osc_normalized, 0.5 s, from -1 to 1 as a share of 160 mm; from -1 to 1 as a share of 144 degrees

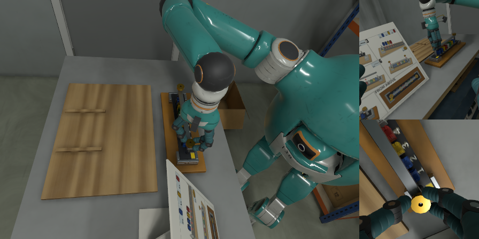R 404 -254 948, 0 0 -100, -41 91 0, 16, tips 0 -18 145, 12 12 146, -12 19 147. L 419 159 1069, 15 -97 -20, -96 -9 -28, 126, tips 0 75 145, 12 -74 147, -12 -74 147. Base. Camera 709 -100 1439, -52 -35 -78, -69 70 15

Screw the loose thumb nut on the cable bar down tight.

[-0.001, 0.004, -0.001, 0.000, 0.000, 0.000, 0.46, 0.000, -0.048, 0.002, 0.000, 0.087, 0.005, 0.000, 0.030, 0.001, 0.000, 0.000, 0.000, 0.000, 0.000, 0.000, -1.00, 0.000, 0.000, 0.000, 0.000, 0.000, 0.000, 0.000, 0.000, 0.000, 0.000, 0.000, 0.000]
